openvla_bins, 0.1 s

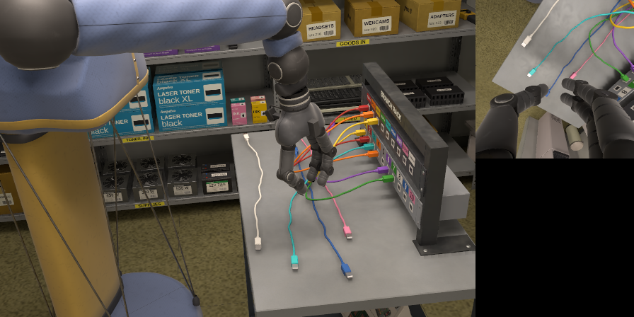R 149 45 1171, 21 84 50, 74 -47 48, 23, tips 0 -23 177, 15 22 178, -15 22 178. Base. Camera 802, -7 -87 -49

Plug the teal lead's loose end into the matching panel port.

122 143 128 128 144 140 38 128 128 128 128 128 128 128 128 128 128 128 128
